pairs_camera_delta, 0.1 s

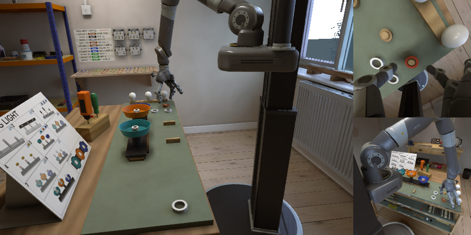R -69 -122 1456, 3 93 35, 62 -30 73, 76, tips 0 -51 176, 30 124 157, 0 48 178, -30 124 157. Base. Camera 476, -3 -93 -35

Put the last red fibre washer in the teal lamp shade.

position x=+0 y=+23 z=+9 rotation rx=+0.0 ry=-0.1 rz=+0.0 grip=-20 thumb thumb_x=+0 thumb_y=+12 thumb_z=+0 index index_x=+0 index_y=+0 index_z=+0 middle middle_x=+0 middle_y=-12 middle_z=+0 ring ring_x=+0 ring_y=-1 ring_z=+1 | base forward=+0 left=+0 turn_left=+0.0
